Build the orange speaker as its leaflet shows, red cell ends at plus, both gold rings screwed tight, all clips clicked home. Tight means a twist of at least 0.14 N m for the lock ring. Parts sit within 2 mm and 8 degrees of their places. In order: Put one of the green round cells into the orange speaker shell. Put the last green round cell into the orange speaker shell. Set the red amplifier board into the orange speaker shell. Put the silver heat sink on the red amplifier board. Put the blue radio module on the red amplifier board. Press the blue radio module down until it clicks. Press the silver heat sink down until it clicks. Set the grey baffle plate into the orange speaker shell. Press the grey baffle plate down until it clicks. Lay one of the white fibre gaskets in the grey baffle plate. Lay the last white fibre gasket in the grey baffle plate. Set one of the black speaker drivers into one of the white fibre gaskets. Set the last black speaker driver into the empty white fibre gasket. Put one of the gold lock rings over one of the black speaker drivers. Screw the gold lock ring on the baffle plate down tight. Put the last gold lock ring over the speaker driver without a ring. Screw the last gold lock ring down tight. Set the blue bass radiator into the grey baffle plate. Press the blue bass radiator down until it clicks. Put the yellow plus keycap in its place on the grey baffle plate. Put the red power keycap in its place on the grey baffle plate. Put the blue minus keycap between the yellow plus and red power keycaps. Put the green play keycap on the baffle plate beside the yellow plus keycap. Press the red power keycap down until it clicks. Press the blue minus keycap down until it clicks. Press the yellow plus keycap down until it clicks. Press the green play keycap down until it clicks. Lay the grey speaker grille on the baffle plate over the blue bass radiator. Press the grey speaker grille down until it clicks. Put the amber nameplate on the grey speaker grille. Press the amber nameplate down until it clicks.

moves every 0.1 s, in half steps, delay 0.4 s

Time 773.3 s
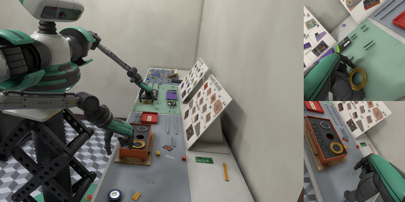C521 R485602400501600500587499550041t515508625i515584626m506543574r490540566l479539560e396535339 L504631582501600500400501509043t515493625i515415625m507456574r490459566l478461559e410535595

Lt500497500i500504500
Lt500492499i501508499m500500498r500500498l501500498
Lt500488499i501511499m500500497r500500497
L500498500m500500497l501499497
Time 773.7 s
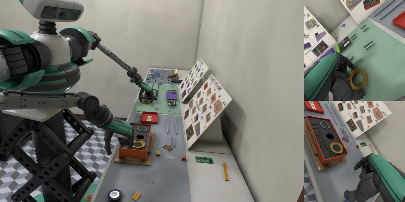C521 R485602400501600500587499550041t515508625i515584626m506543574r490540566l479539560e396535339 L504631582501600500400501509037t515490625i515420625m507456574r490459566l478461559e410535595

L500492500t501487499i501512499m500500497r500500497
L500484500m500500497r500500497l501500498
L500472500m500500497l500500498e480502499
L500460500t500487499m500500497r500500497l500500498e478498498
